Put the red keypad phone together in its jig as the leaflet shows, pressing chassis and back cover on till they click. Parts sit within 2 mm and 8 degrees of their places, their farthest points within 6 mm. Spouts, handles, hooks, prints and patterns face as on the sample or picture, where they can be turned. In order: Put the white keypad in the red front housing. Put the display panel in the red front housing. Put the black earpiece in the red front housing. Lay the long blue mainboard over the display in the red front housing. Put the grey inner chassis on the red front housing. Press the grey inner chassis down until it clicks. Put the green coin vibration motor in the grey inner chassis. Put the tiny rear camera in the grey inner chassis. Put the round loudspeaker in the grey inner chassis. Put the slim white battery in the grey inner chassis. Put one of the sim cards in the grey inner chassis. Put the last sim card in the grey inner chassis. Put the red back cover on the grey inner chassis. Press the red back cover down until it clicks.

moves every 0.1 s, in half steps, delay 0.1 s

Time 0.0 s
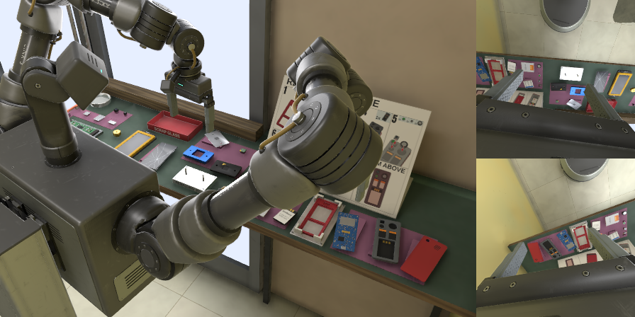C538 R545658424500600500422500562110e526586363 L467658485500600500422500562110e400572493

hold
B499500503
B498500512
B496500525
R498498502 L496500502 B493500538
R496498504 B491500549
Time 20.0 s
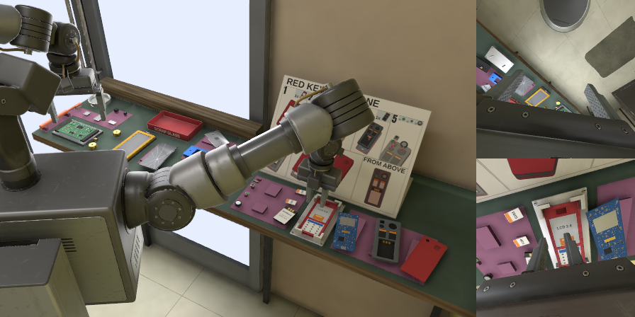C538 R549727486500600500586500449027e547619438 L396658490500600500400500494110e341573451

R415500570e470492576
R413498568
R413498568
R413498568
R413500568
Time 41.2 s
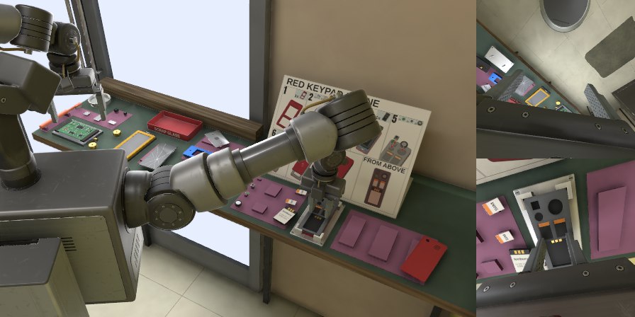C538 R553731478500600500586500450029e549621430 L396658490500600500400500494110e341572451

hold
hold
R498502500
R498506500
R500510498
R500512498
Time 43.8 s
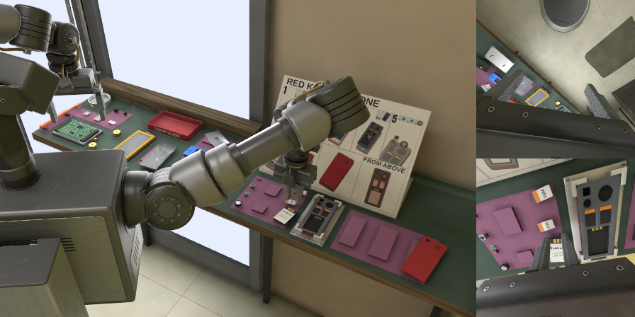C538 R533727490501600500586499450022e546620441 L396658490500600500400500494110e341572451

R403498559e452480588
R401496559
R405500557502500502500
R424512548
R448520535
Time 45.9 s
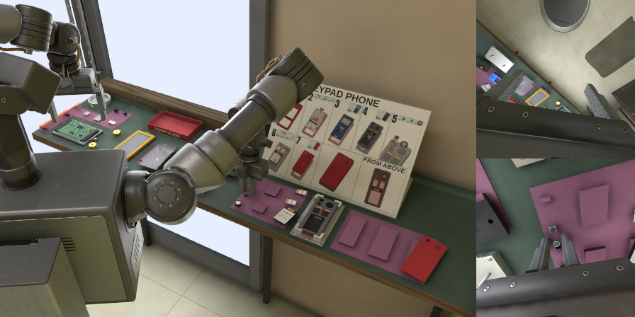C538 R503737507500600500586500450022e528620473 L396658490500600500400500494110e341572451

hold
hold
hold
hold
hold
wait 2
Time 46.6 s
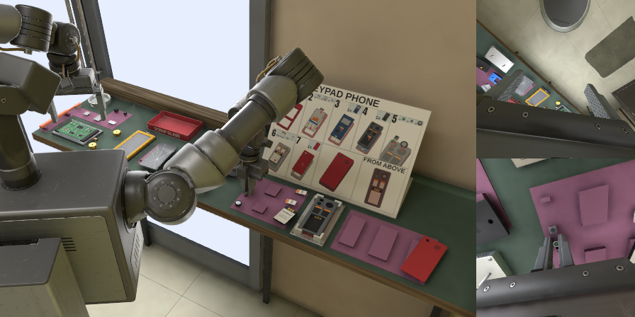C538 R503737507500600500586500450011e528621473 L396658490500600500400500494110e341572451

R500496500
R500488500
R500474500
R502458498
R514456493
R535468486
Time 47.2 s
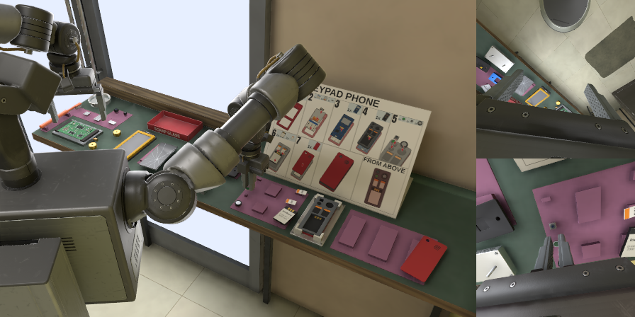C538 R504730507500600500586500450011e528617471 L396658490500600500400500494110e341572451

R561484479
R585494474
R598500467
R602500467
R602500465
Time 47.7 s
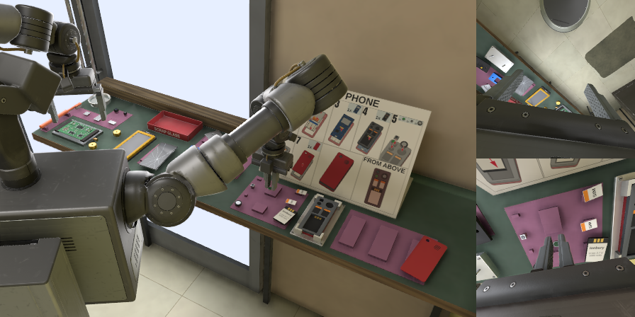C538 R523727501499600500586501450011e538617458 L396658490500600500400500494110e341572451

R602500467
R600500467
R598500467
R587504472
R567508479
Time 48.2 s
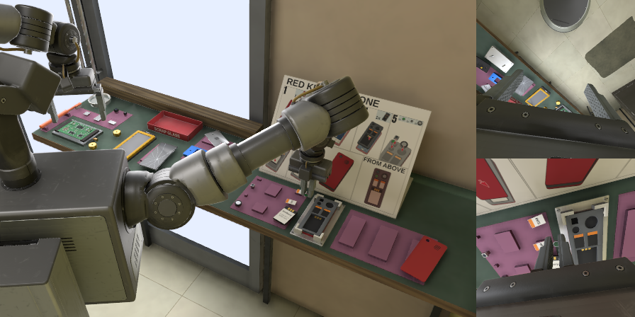C538 R548727493499600500586501450011e546621443 L396658490500600500400500494110e341572451

R539508488
R516508493
hold
R500502500500500498500
hold
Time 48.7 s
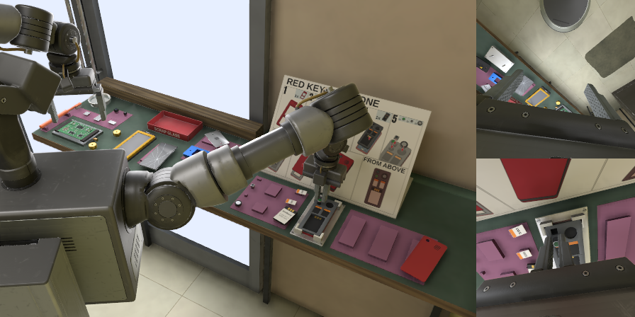C538 R556729491500600500586500450011e548624440 L396658490500600500400500494110e341572451

hold
hold
R500502500
R500504500
R500508498
R500512498
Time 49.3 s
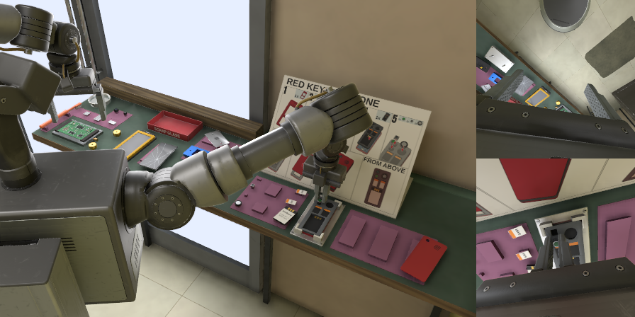C538 R556730491500600500586500450011e548624440 L396658490500600500400500494110e341572451

R500512500
R500508502500500500505
R498502500
hold
hold
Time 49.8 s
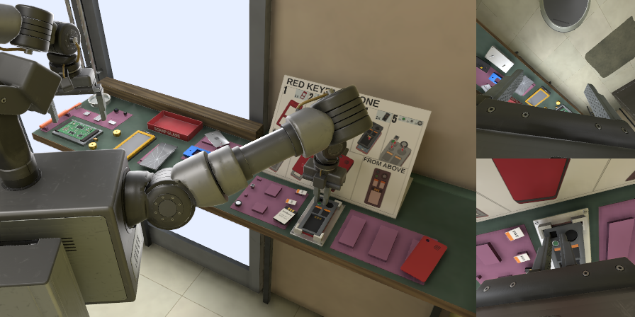C538 R556732491500600500586500450016e548625441 L396658490500600500400500494110e341572451

hold
R498494500
R496488500
R492478502
R482474507500500500504
R457480520
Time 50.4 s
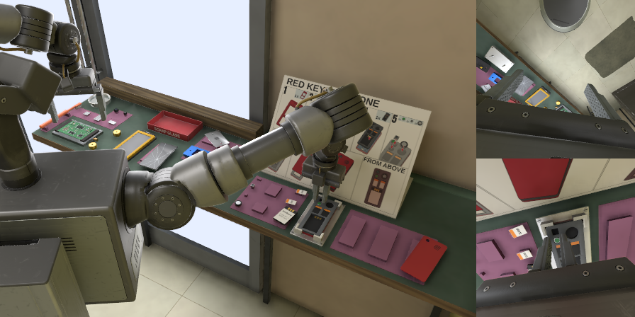C538 R555729491500600500586500450016e548624440 L396658490500600500400500494110e341572451

R427490532
R406498543
R396500547500498500500
R392500549
R392498547500498502500
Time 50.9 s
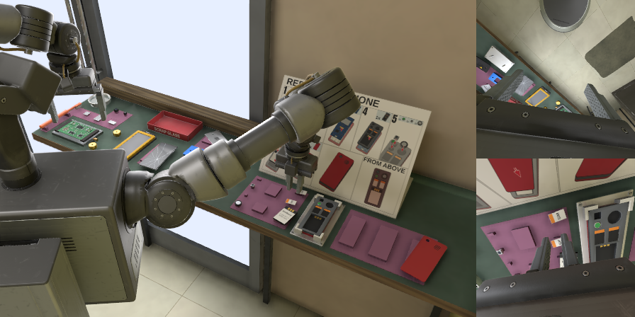C538 R534728500501600500587499450020e543620449 L396658490500600500400500494110e341572451

R392498547500498502500
R398500545
R414508540
R437514529
R467516516
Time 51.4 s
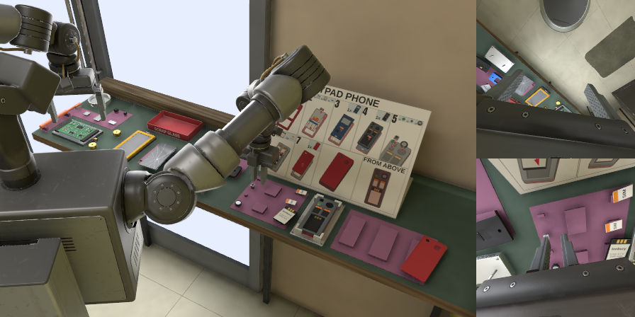C538 R509728511501600500587499451020e531617468 L396658490500600500400500494110e341572451

R488512505
R500508500
R500502500
hold
hold
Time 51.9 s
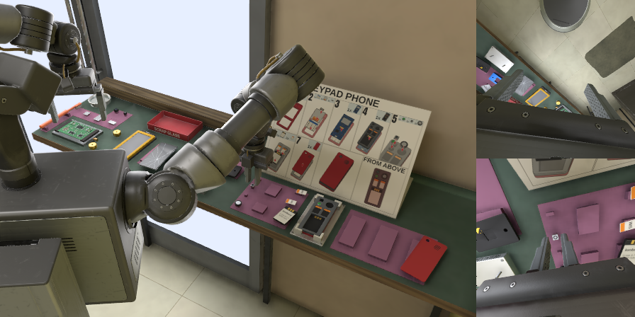C538 R507731512500600500587500451020e528618472 L396658490500600500400500494110e341572451

hold
R500502500
R500506500
R500512500
R500514500
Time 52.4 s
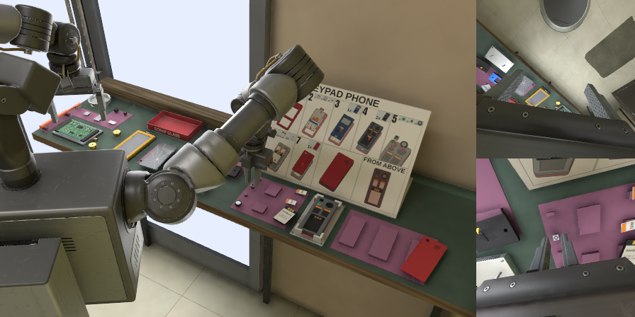C538 R507732512500600500587500451020e528618472 L396658490500600500400500494110e341572451

R500514500
R500508500
R500504498
hold
R500500498500500500489
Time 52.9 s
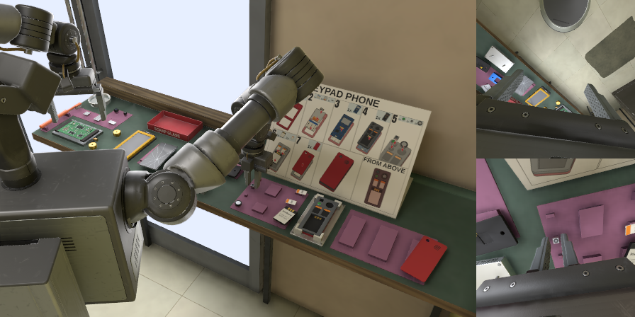C538 R507734512500600500587500451020e528620473 L396658490500600500400500494110e341572451

hold
hold
hold
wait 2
R500496500
R500488500
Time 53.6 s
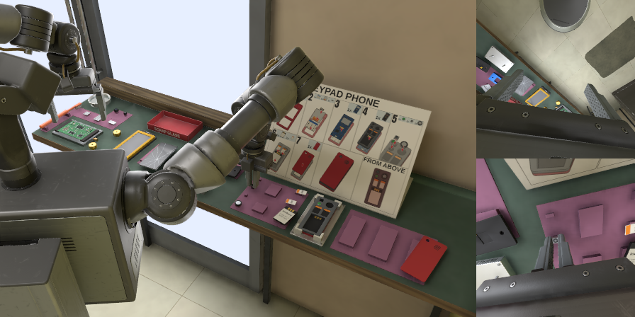C538 R507734512500600500587500451010e528620473 L396658490500600500400500494110e341572451

R502476498
R508466496
R529468489
R559482475
R588494466
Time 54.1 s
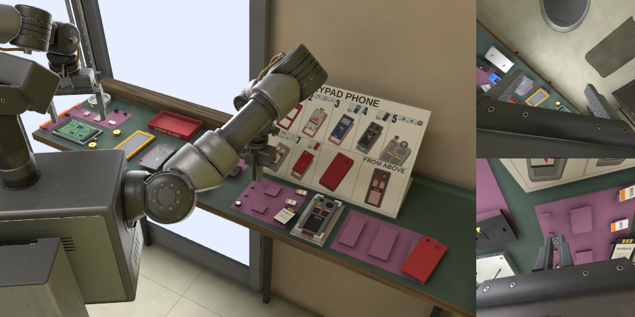C538 R511728511500600500587500451010e529617469 L396658490500600500400500494110e341572451

R602500459500502500500
R610500457
R610500455
R608498457
R608500459
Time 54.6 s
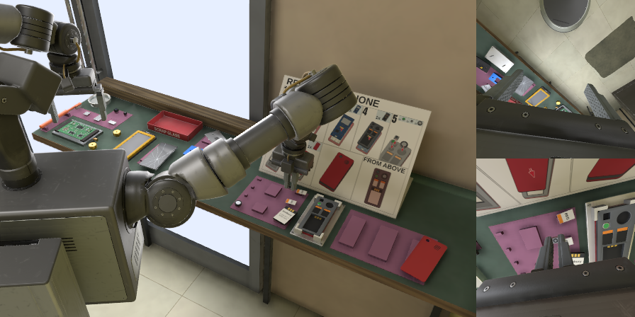C538 R537727501499600500587501450010e542620452 L396658490500600500400500494110e341573451

R596502463
R579508468500502498500
R551510479
R524508491
R506504500
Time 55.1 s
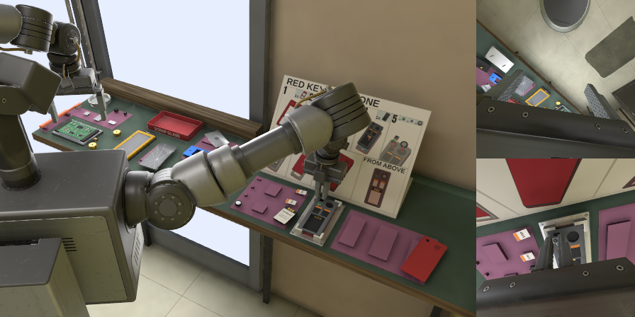C538 R557729493500600500586501450010e547624442 L397658490500600500400500494110e341573451

hold
hold
hold
hold
R500502498
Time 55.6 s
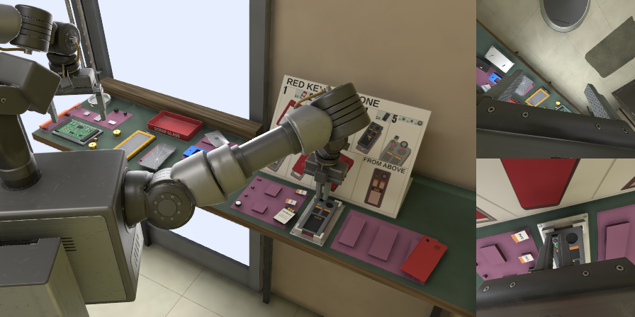C538 R557729493500600500586500450010e548624442 L396658490500600500400500494110e341572451

R498504498
R498508498
R500512500
R500512500
R500508500500500500505
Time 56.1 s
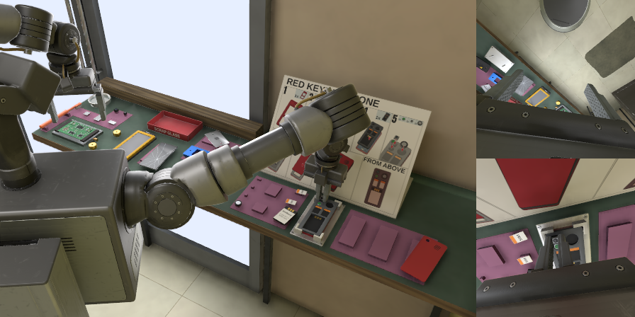C538 R557731493500600500586500450010e548625442 L396658490500600500400500494110e341572451

hold
hold
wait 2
R498496500
R498490500
R494480500
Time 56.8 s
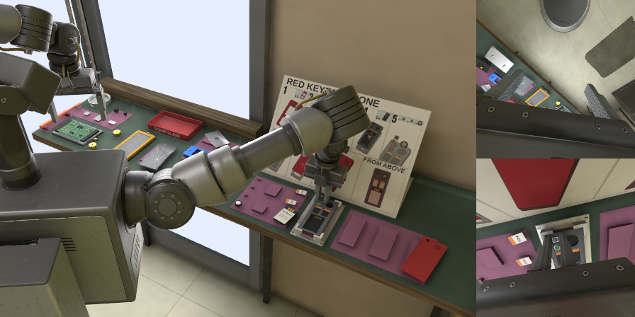C538 R557732493500600500586500450015e548626442 L396658490500600500400500494110e341572451

R484474499500500500522
R458478500
R428488502
R404496501
R392500501
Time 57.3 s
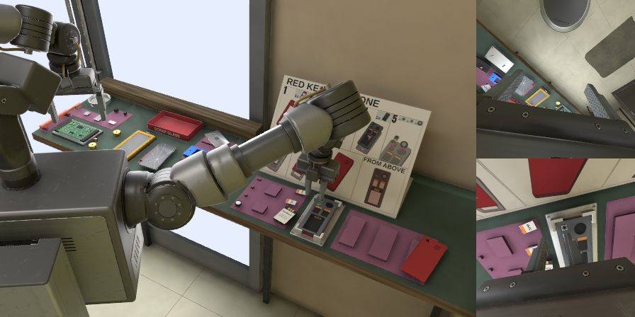C538 R549727493500600501586500450037e547622441 L396658490500600500400500494110e341572451

R386500502
R386500502
R388498502
R386498502
R386500502
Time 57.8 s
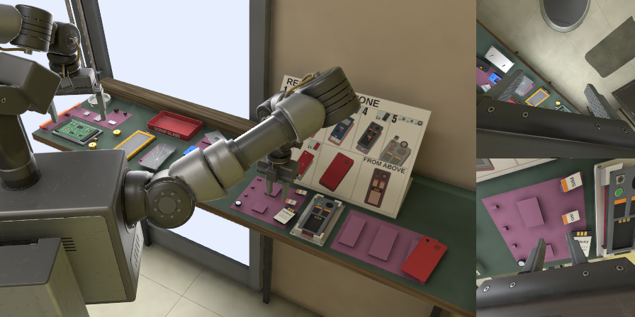C538 R521727493501600500586499450037e542619450 L396658490500600500400500494110e341572451

R392502501
R410506502
R436510501
R466510500
R488508501
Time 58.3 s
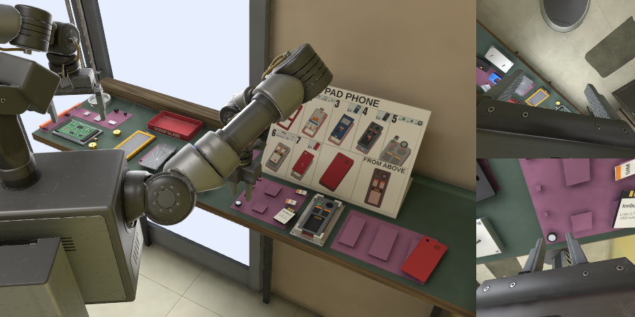C538 R497728493501600500586499450037e531615466 L396658490500600500400500494110e341572451

hold
hold
hold
hold
R500506500500500500494
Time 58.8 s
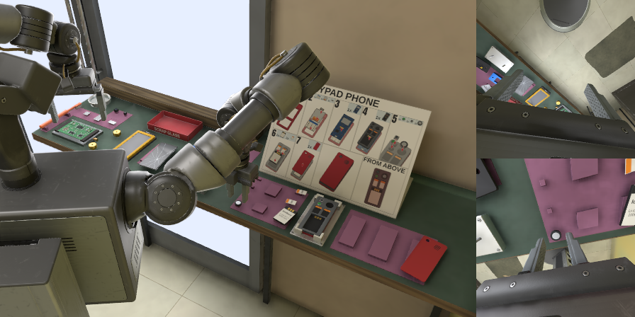C538 R495730493500600500586500450037e530615468 L396658490500600500400500494110e341572451

R502510498
R502512498
R502510500
R500508500
R498506500
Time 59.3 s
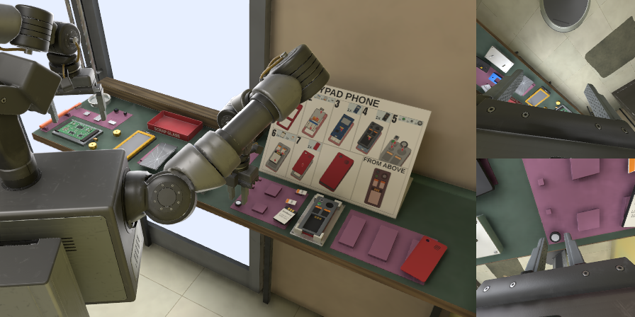C538 R496732493500600500586500450031e530617469 L396658490500600500400500494110e341572451

R498508500
R500510500
R500510500
R500506500
hold
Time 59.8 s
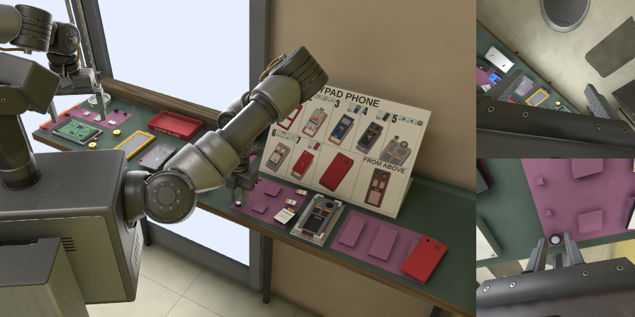C538 R495734493500600500586500450031e530618470 L396658490500600500400500494110e341572451

hold
R500500500500500500488
hold
hold
hold
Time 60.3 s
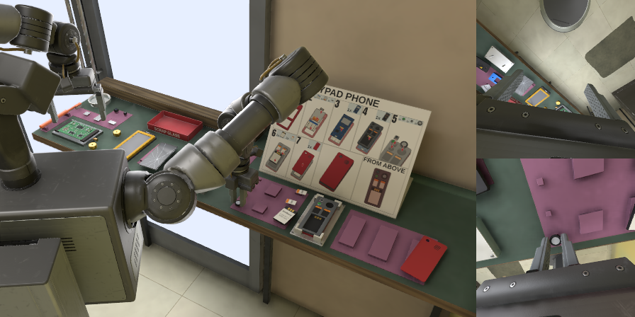C538 R496734493500600500586500450020e530618470 L396658490500600500400500494110e341572451

R500498498
R498492498
R500482500
R506470500
R518464497
R550472494
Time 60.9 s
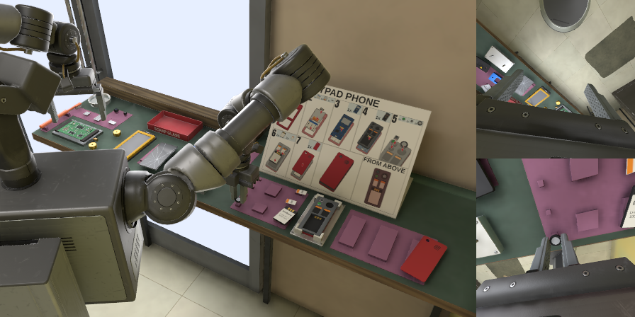C538 R496730493500600500586500450020e530616468 L396658490500600500400500494110e341572451

R582486492
R606498491
R616500490
R618500488e539520430
R620500488
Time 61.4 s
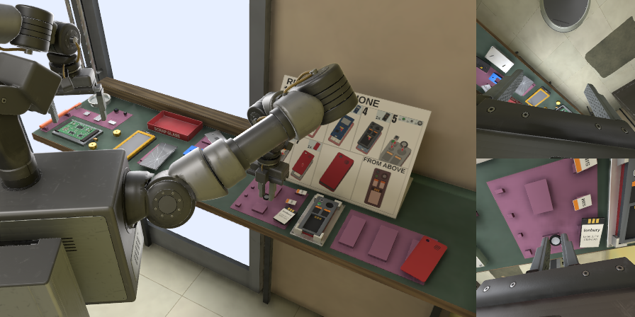C538 R519727491499600500586501450020e542619451 L397658490500600500400500494110e341573451

R618500488
R618500488
R620500488
R618500488
R598504491
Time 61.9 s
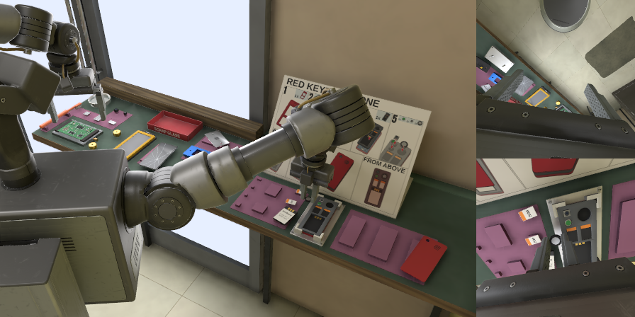C538 R549727489499600500586501450020e548623437 L396658490500600500400500494110e341572451

R572508494
R538508498
R514506499
R502504500
hold
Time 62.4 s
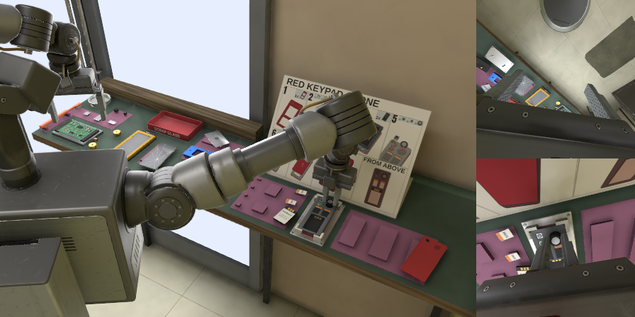C538 R562729488500600500586500450020e550625436 L396658490500600500400500494110e341572451

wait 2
R500500500
R500504500
R498508500
R498512500
R500512498
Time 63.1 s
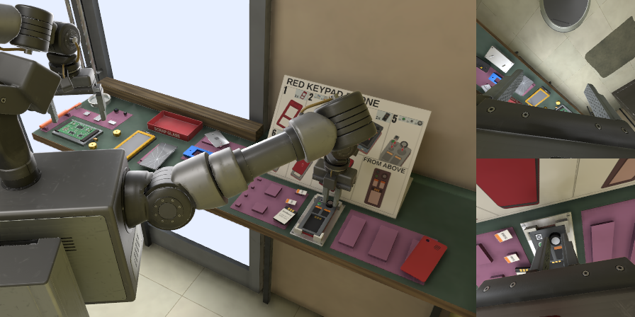C538 R562730488500600500586500450020e550626437 L396658490500600500400500494110e341572451

R500508498500500500506
hold
R498500500
hold
hold
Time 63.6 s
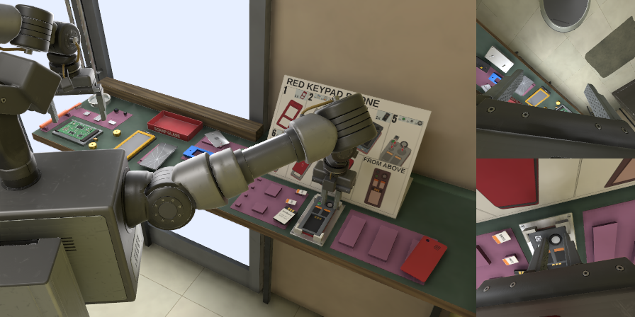C538 R562732488500600500586500450026e550627437 L396658490500600500400500494110e341572451

R500496500
R500490500
R498482500
R490476496498502500524
R466478492500506500500
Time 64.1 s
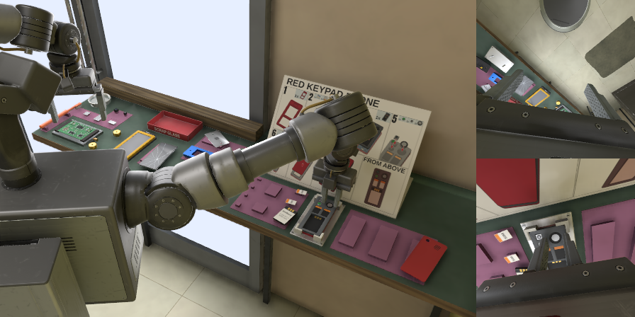C538 R562730488500600500586500450026e550626436 L396658490500600500400500494110e341572451

R439486487500510500500
R417496480500514500500
R405498477500516500500
R399500475500516500500
R403502479500514502500
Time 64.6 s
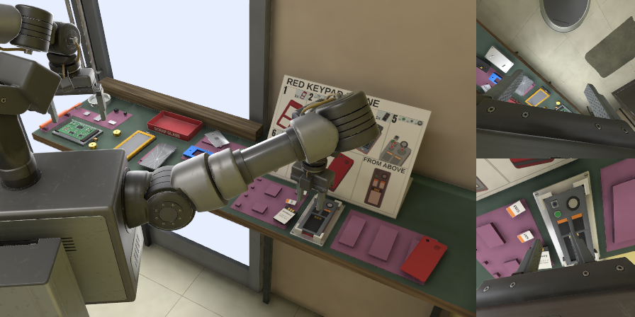C538 R544727483501600500580500441050e550623432 L396658490500600500400500494110e341572451

R423510482498512502500e498502510
R447516489500508500500
R472516493500504500500
R490512496
hold
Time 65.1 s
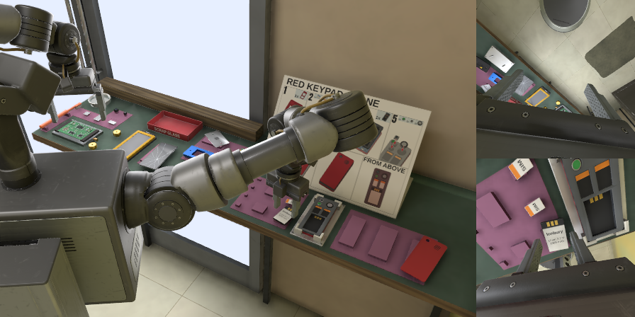C538 R529730479501600500576500434050e550624434 L396658490500600500400500494110e341573451

R500502500
hold
hold
hold
R500502500
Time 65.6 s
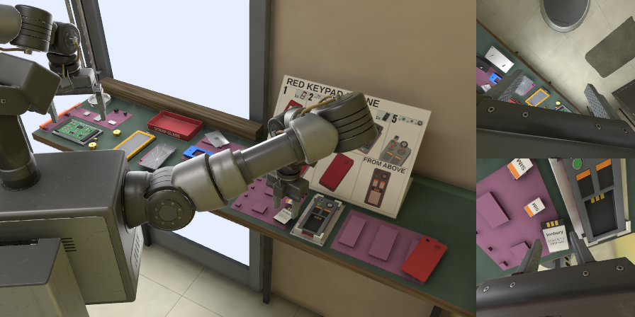C538 R529731480500600500576500435050e550625434 L396658490500600500400500494110e341573451

R500506500
R500512500
R500514500
R500512500
R500508500
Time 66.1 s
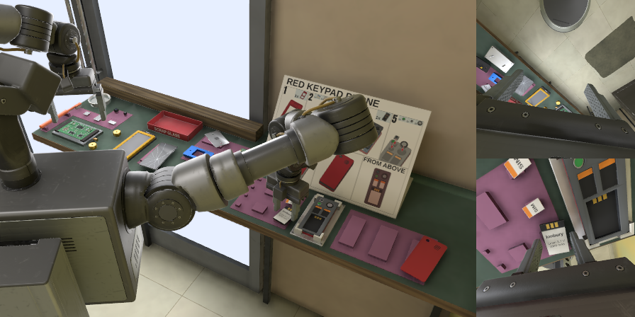C538 R529733479500600500576500435050e550627435 L396658490500600500400500494110e341573451

hold
hold
hold
R498500500500502500489
hold
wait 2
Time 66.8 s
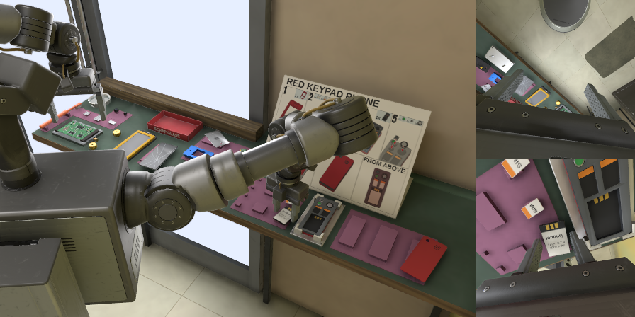C538 R529734479500600500575500434045e550628435 L396658490500600500400500494110e341573451

R500496500
R500490500
R502480498500498500500
R504470496
R516468491500496500500
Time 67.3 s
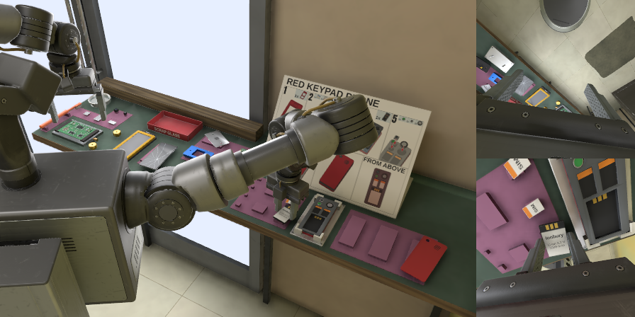C538 R529732480500600500575500434041e550626434 L396658490500600500400500494110e341573451

R535478482500490500500
R559490471500482500500
R576498462500478500500
R574502462500480500500
R557506471500484500500
